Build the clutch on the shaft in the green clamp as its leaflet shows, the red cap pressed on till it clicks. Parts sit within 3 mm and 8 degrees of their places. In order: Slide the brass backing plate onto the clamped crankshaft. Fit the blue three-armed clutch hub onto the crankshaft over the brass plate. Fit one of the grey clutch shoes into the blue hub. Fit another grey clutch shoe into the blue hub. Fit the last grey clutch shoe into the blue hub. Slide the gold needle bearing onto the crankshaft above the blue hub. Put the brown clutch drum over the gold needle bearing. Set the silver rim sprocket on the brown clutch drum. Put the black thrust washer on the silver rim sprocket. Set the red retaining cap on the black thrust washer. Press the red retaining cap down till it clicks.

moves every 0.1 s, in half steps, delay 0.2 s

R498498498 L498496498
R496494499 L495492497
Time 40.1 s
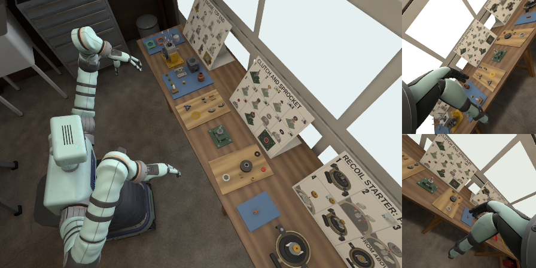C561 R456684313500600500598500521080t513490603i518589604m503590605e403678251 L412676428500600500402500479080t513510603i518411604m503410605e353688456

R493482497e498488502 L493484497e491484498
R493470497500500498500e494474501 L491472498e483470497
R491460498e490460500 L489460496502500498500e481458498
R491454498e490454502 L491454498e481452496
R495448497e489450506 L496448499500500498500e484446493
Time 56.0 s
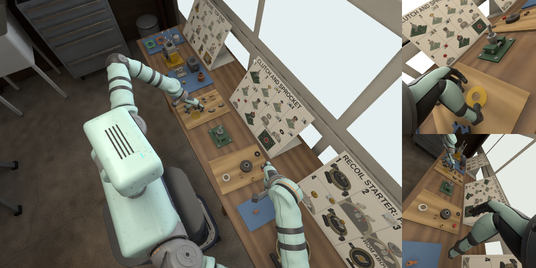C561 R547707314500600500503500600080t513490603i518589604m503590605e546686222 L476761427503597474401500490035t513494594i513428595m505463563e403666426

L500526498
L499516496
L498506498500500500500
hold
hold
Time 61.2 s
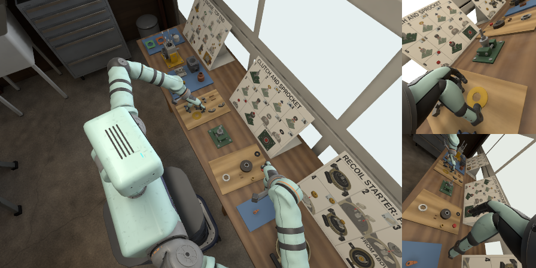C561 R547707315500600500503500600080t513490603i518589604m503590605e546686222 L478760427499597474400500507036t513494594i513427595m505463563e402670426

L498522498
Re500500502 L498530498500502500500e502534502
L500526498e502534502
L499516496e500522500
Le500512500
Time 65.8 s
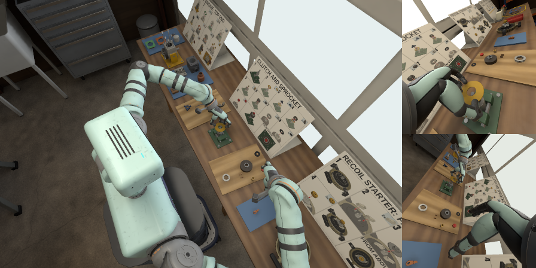C561 R547707314500600500503500600080t513490603i518589604m503590605e546686222 L509744393493594466403501524028t514487591i513431592m505462553e422679429

L498498498
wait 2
L498496498
hold
L498498498
L498506498
L500514498500500502500
L500524500
L498532500
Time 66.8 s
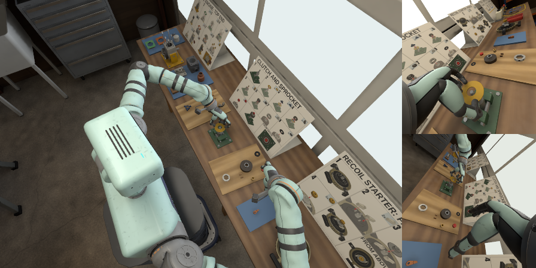C561 R547707314500600500503500600080t513490603i518589604m503590605e546686222 L509747393492594466403501524028t514487591i513431592m505462553e423680429

L498528498
L497520496
L498516498
L500512498
hold
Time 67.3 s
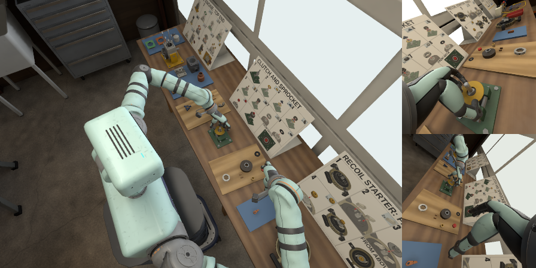C561 R547707314500600500503500600080t513490603i518589604m503590605e546686222 L508753394492594466403500524028t514487591i513431592m505462553e424685429

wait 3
Lt499491498i501511497
Lt500497499i501504499
Lt500501500i500500501
Lt499501500i500498502
Lt499502501i500497504
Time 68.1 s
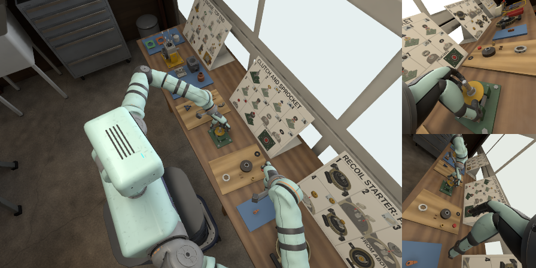C561 R547707314500600500503500600080t513490603i518589604m503590605e546686222 L509754394492594466403501524028t514488591i513432592m505462553e424685429

Lt500503502i500497504
Lt501504502i500498502m500500501
Lt500504502i500500499m500501504
Lm500501506
L498488498m500501506
L498476498m500500505
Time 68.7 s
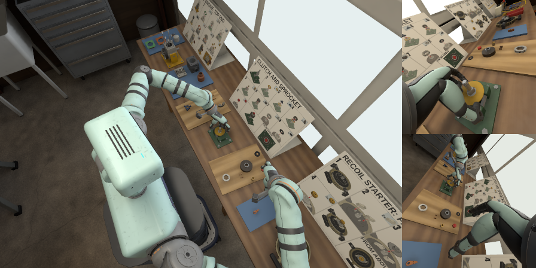C561 R547707314500600500503500600080t513490603i518589604m503590605e546686222 L509754394492594466403501524034t513493594i513429595m505463557e424685429

L500456498
L500438498i500499500m500500502
L498432498
L498434498
L500450498
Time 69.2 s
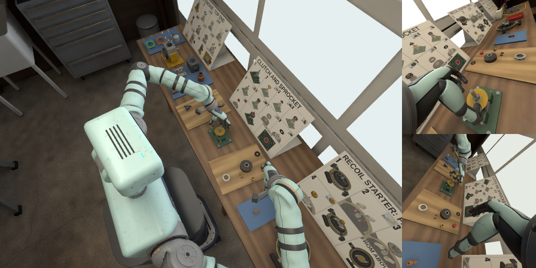C561 R547707314500600500503500600080t513490603i518589604m503590605e546686222 L508742394492594466403501524035t513493594i513428595m505464562e422678429

L497468496
L498484498
hold
hold
hold
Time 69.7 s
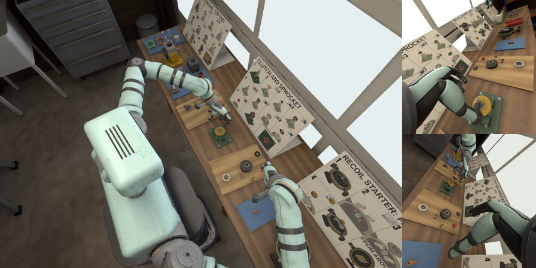C561 R547707314500600500503500600080t513490603i518589604m503590605e546686222 L508735394492594466403501524035t513493594i513428595m505464562e421675429

Li500499501m500500501
Lt500503505i501495506m499499510
Lt501509509i503489510m499491527
L500496498t501514509i505485508m499467540
Lt502513505i506492504m501450532
Lt499508501m501461516
Li502500500m501476502
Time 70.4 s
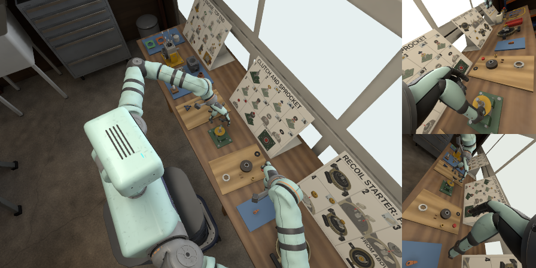C561 R547707314500600500503500600080t513490603i518589604m503590605e546686222 L509735394492594466403501524062t514505604i517412604m504447598e421675429

Lt498502500m500489500
Lm500493500
hold
hold
hold
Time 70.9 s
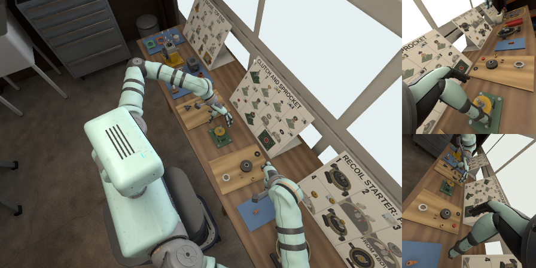C561 R547707314500600500503500600080t513490603i518589604m503590605e546686222 L509735394492594466403501524080t513510603i519413605m505411606e421675429

hold
L496498499t500498501i501500500
L491498506502502498500t500488502i501506501m500506500
L481496516504504497500t500483501i500511500m500512499
L464498534507506496500m500511500
L448500547509510494500t500490500m500511500
L437498560511512494500t500495500i500506499m500512500
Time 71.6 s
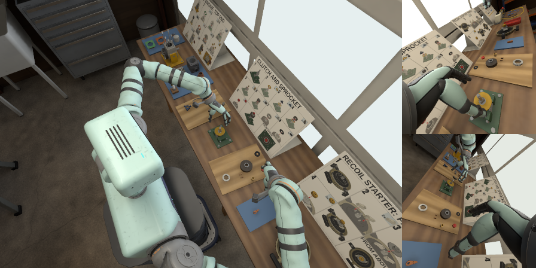C561 R547707314500600500503500600080t513490603i518589604m503590605e546686222 L503735399493595470404502527059t513495604i520425606m505421605e416673429

L430500567515512493500t500496500i501500500m500501500
L429500570515514493500t501488499i500505500m500502499
L430500567515514493500t500498500i500502500m500502500
L430500567515514493500t500499500i500504500m500505500
L430502567515514495500i500505500m500505500
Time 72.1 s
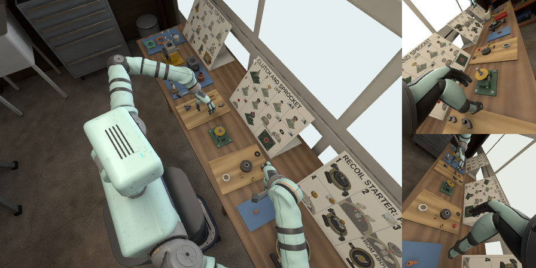C561 R547707315500600500503500600080t513490603i518589604m503590605e546686222 L486736417497598481408505538044t513486604i520429605m505428605e401665425

L430508567515514495500t500494500i500503500m500502500
L434516565515514495500t501483497i499507499m500506499
L444532554512512498500t500498500i500502500m500502500e489510498
L455546542510510498500t500506500i501500500m500501500e488532502
L466556532508506498500i501498500e489546504
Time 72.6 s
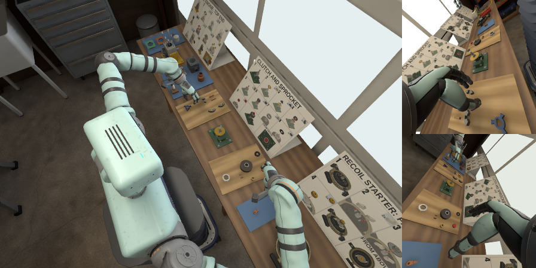C561 R547707314500600500503500600080t513490603i518589604m503590605e546686222 L468742437501600495414504550031t513479604i520435605m505435605e395660422

L475564519506504499500e491560506
L486562509e495560505
L495544503e496548503
L498524498502500502500e498528500
L499506496
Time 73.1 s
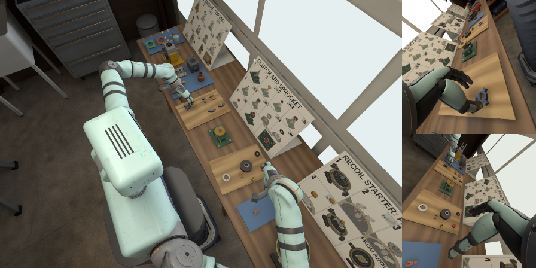C561 R547707315500600500503500600080t513490603i518589604m503590605e546686222 L464757441502600497415503553041t513487604i520434605m505434605e393674423

L501498496502500500500
hold
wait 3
L499494496
hold
hold
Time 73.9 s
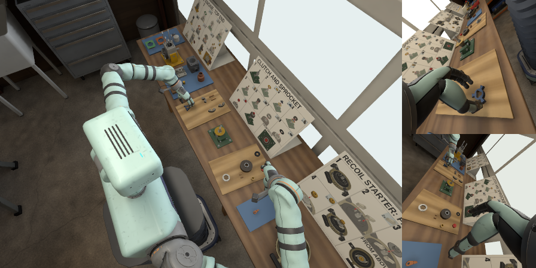C561 R547707315500600500503500600080t513490603i518589604m503590605e546686222 L464758441502600499415502553041t513487604i520434605m505434605e393675423

hold
L500502498
L500510498
L499518496e493534497
L499524496e495542497
L498520498e495534497
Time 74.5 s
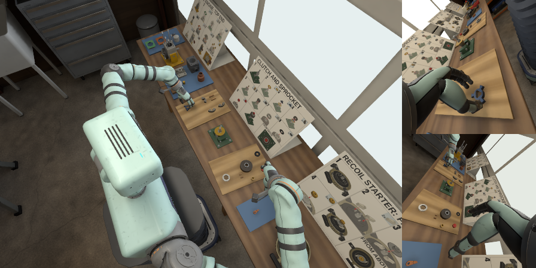C561 R547707315500600500503500600080t513490603i518589604m503590605e546687222 L464760441502600499415502553041t513487604i520434605m505434605e393679423

L498510498
L499508496
hold
hold
Lt499496500i500503500m500502500
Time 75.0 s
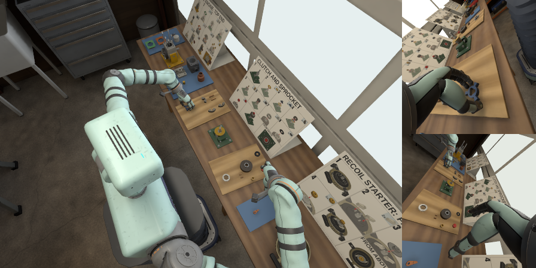C561 R547707314500600500503500600080t513490603i518589604m503590605e546687222 L464764441502600499415502553041t513488604i520434605m505434605e392683423

Lt499494500i500505500m500504500
Lm500504500
Li500504500m500504500
Li500504500m500504500
Lt500495500i500504500m500504500
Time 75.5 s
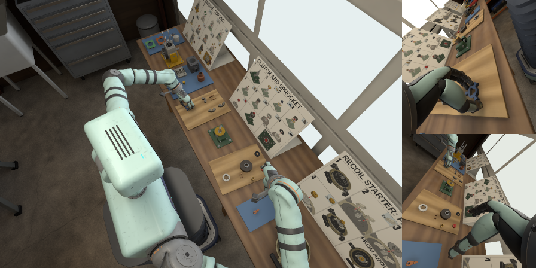C561 R547707315500600500503500600080t513490603i518589604m503590605e546687222 L463764441502600499415502553036t513487604i520438605m505438605e392683423

Lt500499500i500504500m500504500
Li500504500m500504500
Lt500499500i500504500m500504500
Li500504500m500504500
Li499500500m501500500
Lt500491499i499502499m500501499
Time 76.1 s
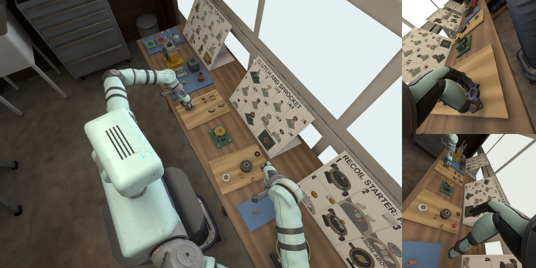C561 R547707314500600500503500600080t513490603i518589604m503590605e546687222 L464764441502600499415502553031t513488605i520444605m505444605e392683423

Lt500484498i499505499m500504498
Lt501479496i499508498m500507497
L499496496i499507498
L501486496t501480496i499509498m500508498e495502497
L502472498m499509497e491500496
L498464498e489492496
L497468496e489492496
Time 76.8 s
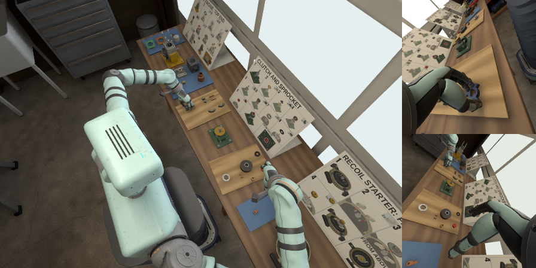C561 R547707315500600500503500600080t513490603i518589604m503590605e546686222 L464762441502600499415502553027t513485604i520445605m506444605e391683422

L499476496
hold
hold
hold
L500484498
